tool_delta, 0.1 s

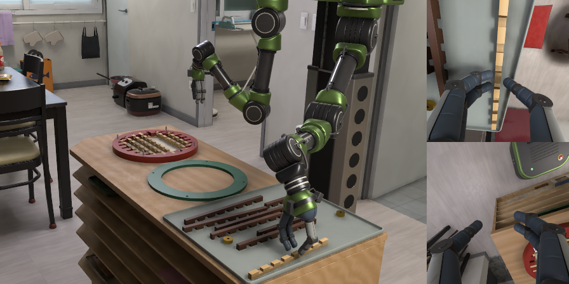R -56 558 2274, 0 100 0, 35 0 -94, 54, tips 0 -36 145, 12 35 147, -12 35 147. L 227 649 1129, 0 100 0, 62 0 -79, 17, tips 0 18 145, 12 -17 146, -12 -16 147. Base. Camera 1527, 1 32 95, 100 -3 0

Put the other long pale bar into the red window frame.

R500500500500500500499t500500500i500500499m500500499 L501500507500500498501t500500500i500499500m500500499 B500500500
